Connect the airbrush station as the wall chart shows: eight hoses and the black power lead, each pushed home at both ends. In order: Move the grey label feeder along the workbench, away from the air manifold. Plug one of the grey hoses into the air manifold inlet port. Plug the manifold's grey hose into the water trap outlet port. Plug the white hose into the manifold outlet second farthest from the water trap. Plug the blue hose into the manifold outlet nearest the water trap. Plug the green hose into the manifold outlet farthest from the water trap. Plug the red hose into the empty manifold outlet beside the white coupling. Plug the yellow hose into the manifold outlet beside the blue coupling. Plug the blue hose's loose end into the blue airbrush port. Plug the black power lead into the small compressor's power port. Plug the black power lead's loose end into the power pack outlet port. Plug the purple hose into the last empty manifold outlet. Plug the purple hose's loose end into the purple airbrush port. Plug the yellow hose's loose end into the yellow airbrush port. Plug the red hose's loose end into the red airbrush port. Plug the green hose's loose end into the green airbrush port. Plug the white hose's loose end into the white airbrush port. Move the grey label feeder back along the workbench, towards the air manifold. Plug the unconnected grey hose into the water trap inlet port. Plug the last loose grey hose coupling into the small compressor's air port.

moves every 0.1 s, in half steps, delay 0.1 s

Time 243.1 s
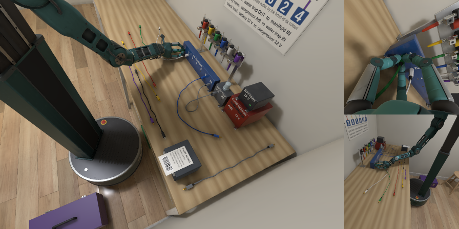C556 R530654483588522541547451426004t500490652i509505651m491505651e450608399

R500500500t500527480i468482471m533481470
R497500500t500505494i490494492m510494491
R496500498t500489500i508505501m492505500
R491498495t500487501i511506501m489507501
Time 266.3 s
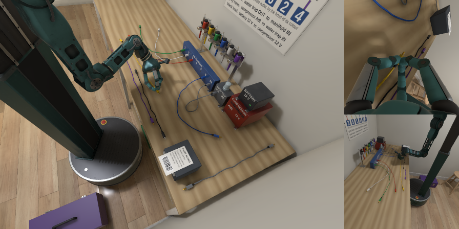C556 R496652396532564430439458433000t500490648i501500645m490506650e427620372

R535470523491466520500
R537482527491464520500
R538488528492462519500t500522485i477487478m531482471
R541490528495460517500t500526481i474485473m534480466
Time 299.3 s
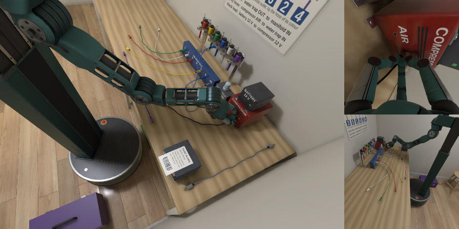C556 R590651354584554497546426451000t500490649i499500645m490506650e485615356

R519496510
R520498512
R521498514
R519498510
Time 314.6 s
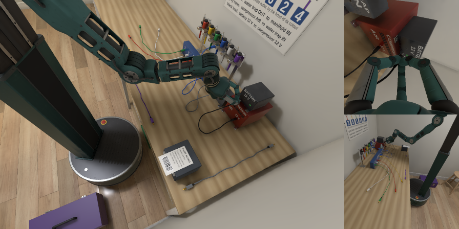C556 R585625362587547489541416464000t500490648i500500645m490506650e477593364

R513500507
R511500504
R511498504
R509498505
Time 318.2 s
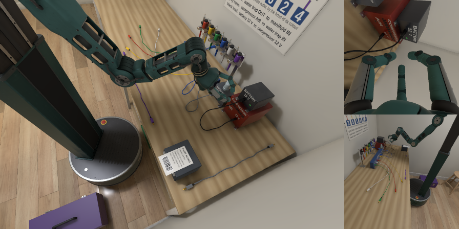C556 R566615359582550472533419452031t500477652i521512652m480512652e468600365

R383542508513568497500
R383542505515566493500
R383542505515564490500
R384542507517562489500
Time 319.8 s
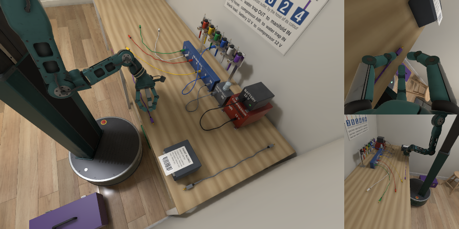C556 R489651361524564427428461442030t500477652i520512652m480512652e408612356

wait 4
R500500500
hold
hold
R503514482i499500500
R507530464502500499500t500507497i490494495m509495496
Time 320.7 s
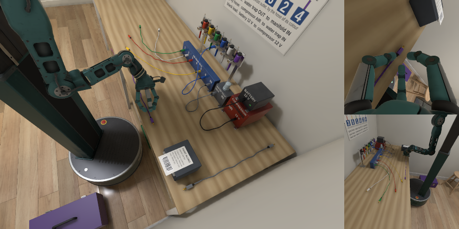C556 R489651361524564427428461442030t500477652i520512652m480512652e408612356

R508534460t500501500i498499500m501499500
R509528467t500505498i494496497m506496497
R507520477t500513494i484491491m516491491
R504514486t500501502i501501502m500500502
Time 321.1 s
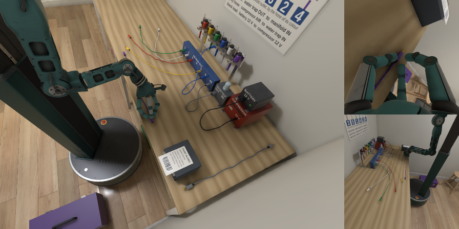C556 R491657354524565428428462442021t500480651i515509651m484509651e404612357

R503508495t500502500i497498499m503498499
R500510497t500510496i488493493m512493494
R500512497500500500500t500524485i471483476m525485480
Rt500530478i467481467m532482469
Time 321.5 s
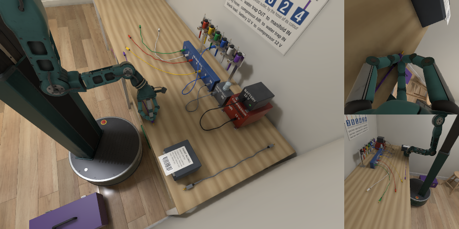C556 R491659352525564428428462442003t500487649i507504647m493504646e404611358

hold
Rm530483472
R493510498
hold
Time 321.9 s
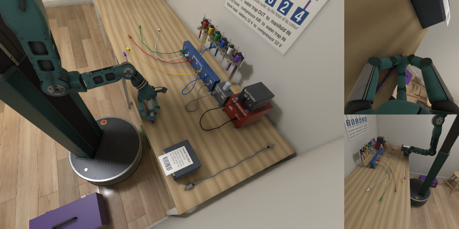C556 R492659352526564428428463441000t500492648i504503646m495503645e404611358

hold
R493508498t500522483i472484473m527485476
R493506498t500509494i487493491m513493493
R493504498t500492503i508504504m493504505
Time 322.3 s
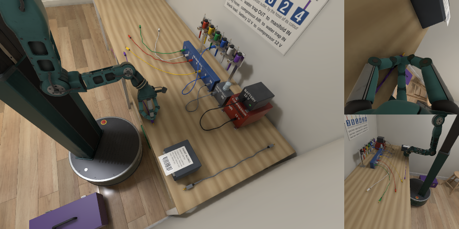C556 R492659352526564428428463441000t500492648i504503646m495503645e404611358

R495500497t500485505i515509506m485509508
R496498498t500485505
R498496501t500488503m485509506
R499488514t500497501m494504502
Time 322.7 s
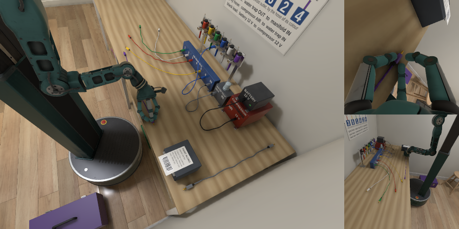C556 R491658352525565428428462442026t500477653i518510652m483510652e403611358

R494480528t500501500m498501501
R492474540m501500500
R489474543
R493484529
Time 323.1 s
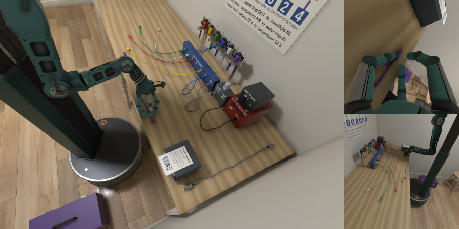C556 R490654358525564428428462441030t500476653i520511652m479512653e405612356

hold
hold
hold
hold
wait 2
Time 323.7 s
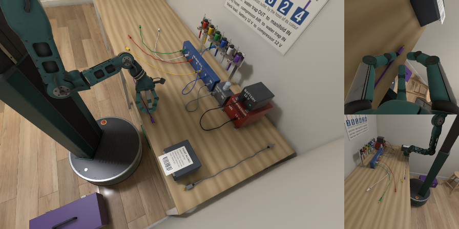C556 R489653361525564428428462442030t500476653i520511652m479512653e407612356

R508510481t500505500i497498501m505497500
R515522462500498500500
R515526455t500505498i495497498m505497498
R512524461t500514494i483490491m517490491
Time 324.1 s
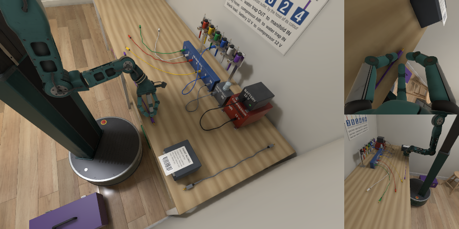C556 R491656356525565428429462441022t500481653i517510653m483510653e406612357

R510518474t500501500i499500500m501500500
R504512486t500493502i507504502m493504502
R499504498t500483503i516509504m483510504
R494500508t500485501i514508502m485508502
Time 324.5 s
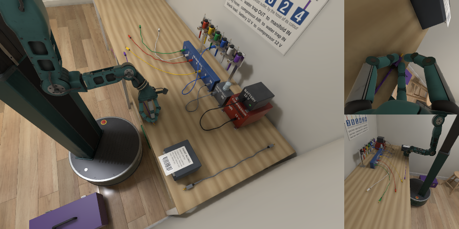C556 R493659351525565428429462441019t500481652i515509651m485509651e404612359

R488498520t500488501
R484498531t500490501
R485498535t500492501m496502500
R487498531m497502500
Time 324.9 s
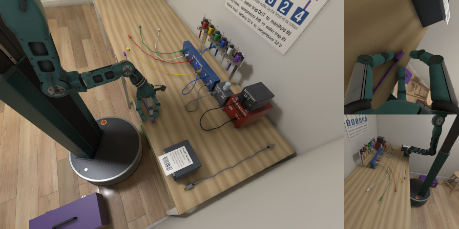C556 R490658355526564428429462441044t500470652i526515653m474515652e404611357

R492500522t500495501m499500500
Rt500499501i497498500m502499500
R504502489t500508500i495497499m508495500
R510504474t500511500m509495500
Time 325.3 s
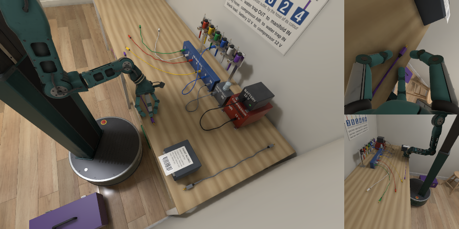C556 R489658359526564428429462441045t500468652i525515653m473515652e406612355

R513504469498500501500t500507500i495497500m504497500
R513504471t500505500i496498500m504498500
R509504480i496498500
R504504489t500507497i492495496m510494496
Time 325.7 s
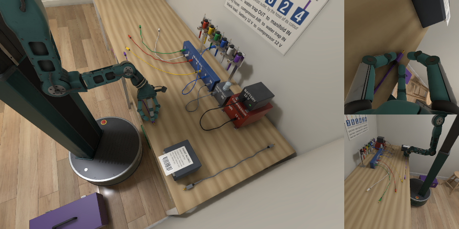C556 R492659353525564428429462441029t500478652i520512652m480511653e404612357

R502508496t500518491i478487487m524486486
R502510499t500528484i467481475m534481474
R500506500t500523486
Rt500516492i488493492m523487483
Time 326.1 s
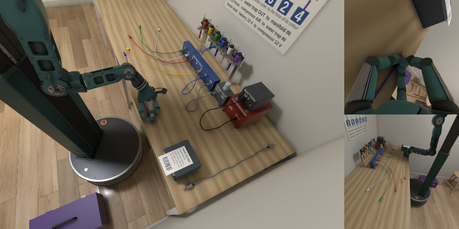C556 R492660352525564427429462441000t500489647i502501643m490506648e404612358

Rt500509497i495497498m516491490
Rt500510496i494497497m518490488
Rt500522486i482489483m530483473
Rt500528480i476486475m536480464
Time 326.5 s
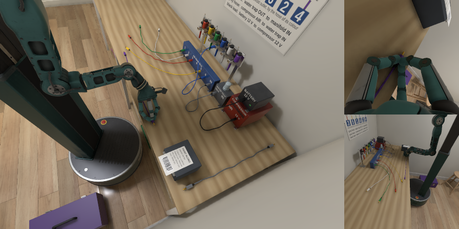C556 R492660352526564427429462441000t500489649i502501644m490506649e404612358

Rt500529479i475485474m538479462
Rm538479461
hold
Ri475485473m538479460
hold
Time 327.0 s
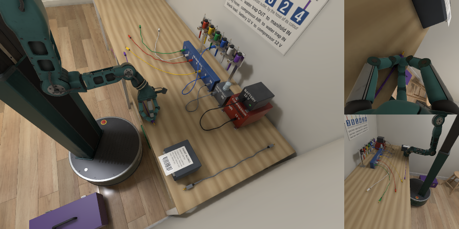C556 R492660352526564427429462441000t500490648i501501644m491505649e404612358

hold
R501486502
R507466505500496503500
R519448520499488506500
R529442536499480508500
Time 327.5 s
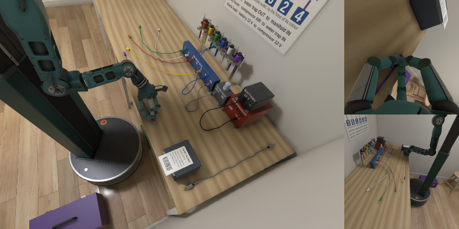C556 R493655353526564428431461440000t500490648i501500644m491505649e404612358

R540446552496470511500t500528480m538479459
R547458565496462514500m538479459
R549472573497458513500m539479459
R548480577499458511500m539479459
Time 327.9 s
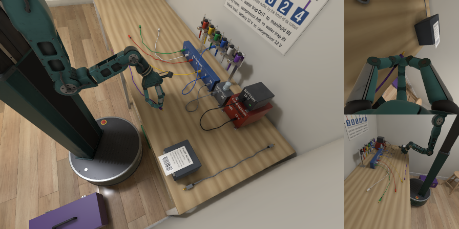C556 R502645365537565434450454427000t500490648i501500644m491505649e412613361

R543486581498458510500m539479459
R539488586498458507500m539479458
R535496593498456507500m539480458
R531500596499456506500m539480458
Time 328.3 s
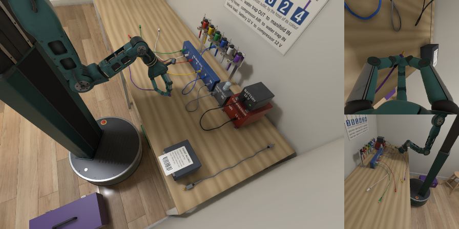C556 R511642383552567446477450416000t500490648i501500644m491505650e422614366

R527506599501456504500m539480458
R524508602503458503500m539480458
R521512599503458503500t499528481m539480458
R523514595503456503500t499527481m539480458
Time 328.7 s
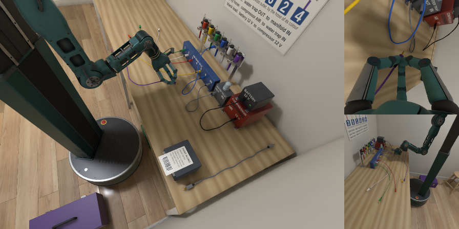C556 R517644405564568464506450414000t500490648i501500644m491505650e429613371

R525516588501454502500t499527481m539480458
R529514583503456500500t499527481m539480458
R532514574504456499500t499527481m539480458
R537516568507456496500t499527481m539480457
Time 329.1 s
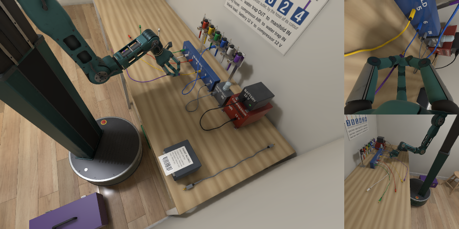C556 R523647424571569487533451420000t500490648i501500644m491505650e436612377

R545516564509458495500t499527481m539480457
R551512562511462494500t499527481m539480457
R554508551509470495500t499527481m539480457
R551506541507480496500t499527481m540480457
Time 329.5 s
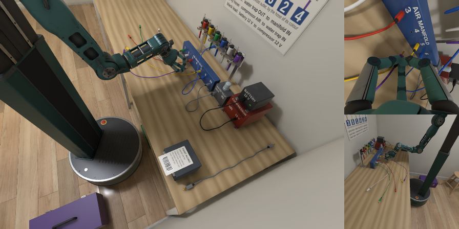C556 R532650438574566512553453429000t500490648i501500644m491505650e444609381

R545504530505490496500t499527481m540480457
R535502521502494499500t499527481m540480457
R520500509t499527481m540481457
Rt499527481m540481457
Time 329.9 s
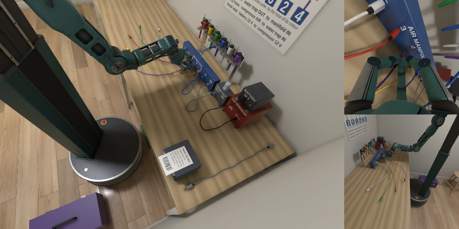C556 R541650444574565519558454432000t500490648i501500644m491505650e452605385

Rt499527481m540481457
Rt499527481m540481456
Rt499527481m540481456
Rt499527482m540481457
Rt499527482m540481457
Rt499527481m540481456
Rt499527481m540481456
Rt499527481m540481456
Rt499527481m540481456
R501500502500502500500t499527482m540481456
R509502505498508501500t499527482m540481456
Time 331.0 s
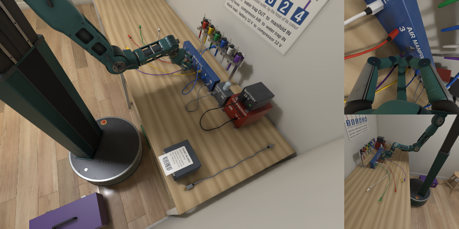C556 R541651444574565519558454432000t500490649i501500644m491505650e453605386

R519502510500514503500t499527482m540481456
R519500510500512503500t499527482m540481456
R513500507t498527482m540481456
R511500504t498527482m540481456
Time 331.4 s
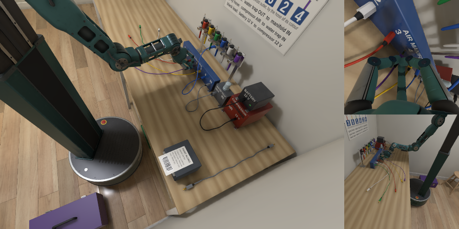C556 R544651445574566513553455429000t500490649i501500644m491505650e456602388

R510498502t498527482m540482456
R508498504t498526482m541482456
R508498504t498526482m541482456
Rt498526482m541482455
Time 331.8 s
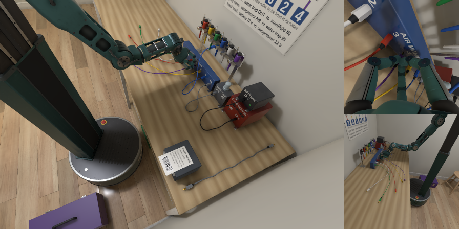C556 R546651446574566513553455428000t500490649i501500644m491505650e458601390

Rt498526482m541481455
Rt498526482m541482455
Rt498526482m541482455
Rt498526482m541482455
R509498505t498526482m541482455
R516498507t498526482m541482455
